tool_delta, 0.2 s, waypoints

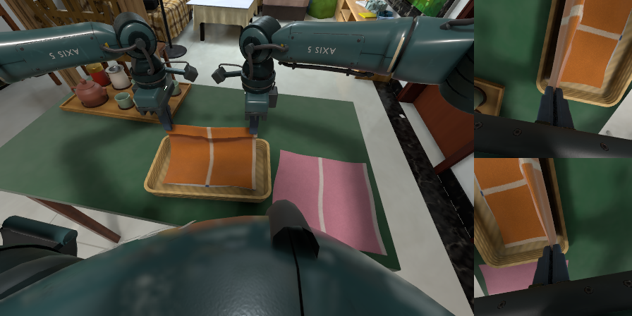R 43 349 372, 0 100 0, 6 0 100, 3. L -182 347 384, 0 100 -1, -6 -1 -100, 3. Base. Head 12 52. Camera 457, 0 79 62, 100 0 0

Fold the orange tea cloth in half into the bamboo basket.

R500498500500500500501 L500501500500500500502 B500500500
